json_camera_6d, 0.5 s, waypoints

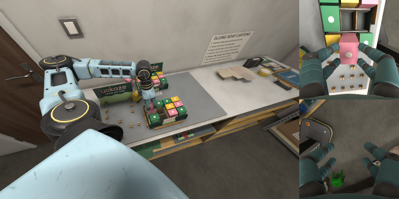R 525 308 233, 0 64 77, 96 22 -18, 58, tips 19 -37 131, 19 37 131, -19 38 131, -19 -37 131. L 3 30 577, 13 70 71, 28 66 -70, 34, tips 18 24 131, 19 -26 131, -19 -25 131, -19 25 131. Base. Head 43 50. Camera 615, 0 -64 -77
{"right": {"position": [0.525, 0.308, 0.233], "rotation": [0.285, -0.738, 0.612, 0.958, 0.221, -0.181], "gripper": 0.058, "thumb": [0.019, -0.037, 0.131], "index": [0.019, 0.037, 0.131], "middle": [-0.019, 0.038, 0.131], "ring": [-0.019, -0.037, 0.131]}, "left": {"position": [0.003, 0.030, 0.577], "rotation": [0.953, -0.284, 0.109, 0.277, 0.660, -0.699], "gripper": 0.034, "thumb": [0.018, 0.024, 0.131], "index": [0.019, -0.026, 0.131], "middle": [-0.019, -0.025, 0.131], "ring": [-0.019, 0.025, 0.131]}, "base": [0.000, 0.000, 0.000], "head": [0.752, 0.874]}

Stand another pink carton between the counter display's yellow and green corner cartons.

{"right": {"position": [0.524, 0.308, 0.232], "rotation": [0.286, -0.743, 0.605, 0.958, 0.219, -0.184], "gripper": 0.058, "thumb": [0.019, -0.038, 0.131], "index": [0.019, 0.038, 0.131], "middle": [-0.019, 0.038, 0.131], "ring": [-0.019, -0.038, 0.131]}, "left": {"position": [0.015, 0.055, 0.596], "rotation": [0.959, -0.226, 0.172, 0.284, 0.734, -0.618], "gripper": 0.019, "thumb": [0.018, 0.014, 0.128], "index": [0.019, -0.009, 0.126], "middle": [-0.019, -0.009, 0.126], "ring": [-0.019, 0.009, 0.126]}, "base": [0.000, 0.000, -0.001], "head": [0.751, 0.874]}
